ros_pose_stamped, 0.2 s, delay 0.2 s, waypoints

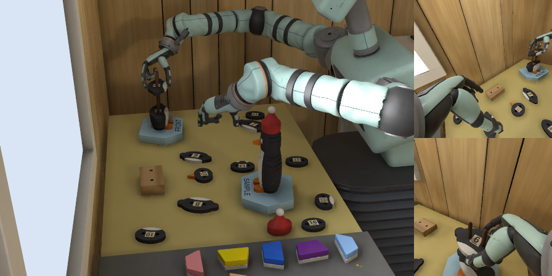R 666 -224 159, -8 62 -78, 99 12 -1, 37, tips 14 5 105, 13 71 105, 5 38 52. L 521 200 222, -6 -50 -86, -99 12 0, 47, tips 13 1 105, 13 -80 106, 5 -37 62. Base. Camera 625 1424 805, -6 -89 -45, -100 8 -2
right_pose: {position: {x: 0.6658, y: -0.2240, z: 0.1588}, orientation: {x: -0.627, y: -0.705, z: -0.217, w: 0.250}}
right_gripper: {position: 0.0367}
right_thumb: {thumb_x: 0.0136, thumb_y: 0.0052, thumb_z: 0.1047}
right_index: {index_x: 0.0134, index_y: 0.0709, index_z: 0.1054}
right_middle: {middle_x: 0.0054, middle_y: 0.0379, middle_z: 0.0523}
left_pose: {position: {x: 0.5211, y: 0.1997, z: 0.2216}, orientation: {x: 0.639, y: -0.724, z: 0.171, w: 0.195}}
left_gripper: {position: 0.0469}
left_thumb: {thumb_x: 0.0126, thumb_y: 0.0012, thumb_z: 0.1049}
left_index: {index_x: 0.0126, index_y: -0.0801, index_z: 0.1055}
left_middle: {middle_x: 0.0052, middle_y: -0.0366, middle_z: 0.0623}
base: {forward: 0.0000, left: 0.0000, turn_left: 0.000}

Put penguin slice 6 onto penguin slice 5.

right_pose: {position: {x: 0.6653, y: -0.2259, z: 0.1200}, orientation: {x: -0.630, y: -0.701, z: -0.223, w: 0.249}}
right_gripper: {position: 0.0212}
right_thumb: {thumb_x: 0.0143, thumb_y: 0.0171, thumb_z: 0.1045}
right_index: {index_x: 0.0137, index_y: 0.0605, index_z: 0.1052}
right_middle: {middle_x: 0.0054, middle_y: 0.0369, middle_z: 0.0531}
left_pose: {position: {x: 0.5208, y: 0.2000, z: 0.2215}, orientation: {x: 0.640, y: -0.724, z: 0.170, w: 0.195}}
left_gripper: {position: 0.0466}
left_thumb: {thumb_x: 0.0126, thumb_y: 0.0003, thumb_z: 0.1049}
left_index: {index_x: 0.0127, index_y: -0.0794, index_z: 0.1055}
left_middle: {middle_x: 0.0052, middle_y: -0.0363, middle_z: 0.0618}
base: {forward: 0.0002, left: -0.0005, turn_left: 0.000}
